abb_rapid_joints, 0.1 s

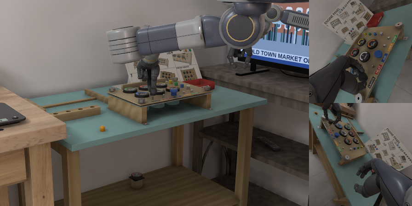R joints 69 75 -80 97 80 -65 -5, 517 -276 172, 0 0 -100, 87 50 0, 23, tips 15 27 124, 24 66 125, 6 66 126, -10 40 66, -21 39 59. L joints 37 79 -92 82 68 -52 20, 590 101 114, -1 -1 -100, -87 50 1, 22, tips 16 -28 124, 24 -66 125, 7 -65 125, -10 -42 56, -22 -42 51. Torso joints 573. Base. Camera -641 1024 500, 77 -58 -27, -60 -80 1
T_ROB_R: MoveAbsJ [69.0,75.5,-79.6,96.8,79.9,-64.5,-5.4], vmax, fine, tool0;
T_ROB_R: g_MoveTo 23.1;
T_ROB_R: Set_thumb [15.2,27.5,124.3];
T_ROB_R: Set_index [24.2,65.5,125.3];
T_ROB_R: Set_middle [6.5,65.6,125.6];
T_ROB_R: Set_ring [-9.7,40.2,65.7];
T_ROB_R: Set_little [-21.3,39.2,59.4];
T_ROB_L: MoveAbsJ [36.8,78.7,-91.7,82.2,67.7,-51.5,20.5], vmax, fine, tool0;
T_ROB_L: g_MoveTo 22.0;
T_ROB_L: Set_thumb [15.6,-28.5,123.8];
T_ROB_L: Set_index [24.1,-65.9,125.2];
T_ROB_L: Set_middle [6.6,-65.1,125.1];
T_ROB_L: Set_ring [-10.4,-42.3,55.7];
T_ROB_L: Set_little [-22.2,-41.9,50.7];
Set_torso [573.2];
Set_base [0.0,0.0,0.0];

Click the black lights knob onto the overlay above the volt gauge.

T_ROB_R: g_MoveTo 23.6;
T_ROB_R: Set_index [24.1,65.6,125.2];
T_ROB_R: Set_middle [6.5,65.5,125.6];
T_ROB_R: Set_ring [-9.8,40.5,65.5];
T_ROB_R: Set_little [-21.1,39.2,59.5];
T_ROB_L: MoveAbsJ [36.7,78.2,-91.9,81.8,67.3,-51.1,20.3], vmax, fine, tool0;
T_ROB_L: g_MoveTo 7.1;
T_ROB_L: Set_thumb [16.4,-42.1,120.0];
T_ROB_L: Set_index [22.9,-58.5,123.3];
T_ROB_L: Set_middle [6.3,-58.2,122.6];
T_ROB_L: Set_ring [-10.6,-42.5,55.6];
T_ROB_L: Set_little [-21.8,-41.9,50.5];
